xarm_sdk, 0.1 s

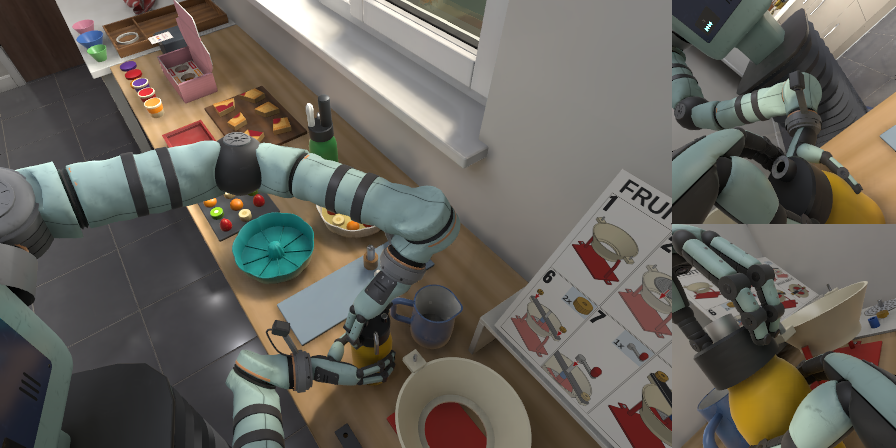R 486 126 896, 79 56 -25, 58 -81 0, 61, tips 13 4 104, 18 77 105, 4 78 105. L 484 124 973, 0 0 -100, 85 53 0, 55, tips 13 -5 105, 18 -72 105, 4 -72 105. Base. Camera 407 -190 1594, 8 65 -76, 98 -21 -7
right.set_servo_cartesian([485.7, 125.8, 896.1, -179.7, -75.8, 35.4])
right.set_gripper_position(642)
right.move_thumb(12.9, 3.9, 104.3)
right.move_index(17.8, 76.5, 105.2)
right.move_middle(3.7, 78.1, 105.4)
left.set_servo_cartesian([483.7, 124.2, 973.1, -179.9, -0.1, 121.9])
left.set_gripper_position(576)
left.move_thumb(12.9, -4.8, 104.8)
left.move_index(18.1, -72.2, 105.0)
left.move_middle(3.5, -72.0, 105.3)
base.move(0.0, 0.0, 0.0)

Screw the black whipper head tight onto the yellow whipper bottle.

right.set_servo_cartesian([485.7, 126.1, 895.9, -179.8, -75.8, 35.5])
right.set_gripper_position(485)
right.move_thumb(15.8, 45.9, 94.3)
right.move_index(16.9, 46.9, 101.3)
right.move_middle(3.8, 61.4, 103.4)
left.set_servo_cartesian([483.5, 124.7, 978.4, -179.8, -0.1, 123.1])
left.set_gripper_position(595)
left.move_thumb(12.9, -3.2, 104.8)
left.move_index(18.1, -73.6, 105.0)
left.move_middle(3.5, -73.4, 105.3)
base.move(0.1, 0.0, 0.0)
